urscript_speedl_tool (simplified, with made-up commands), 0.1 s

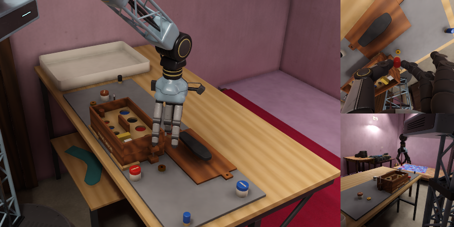R 12 689 1100, -2 100 1, -17 1 -98, 17, tips 0 -22 175, 30 94 176, 0 18 177, -30 98 175. Camera 891, 1 51 86, 100 -2 0

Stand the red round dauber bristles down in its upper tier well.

speedl(in_tool([-0.200, -0.126, 0.008, 0.02, 0.00, -0.23]), a=5)
rq_move(252)
set_thumb([0.000, 0.000, 0.000])
set_index([0.000, 0.000, 0.000])
set_middle([0.000, 0.000, 0.000])
set_ring([0.000, -0.011, 0.004])
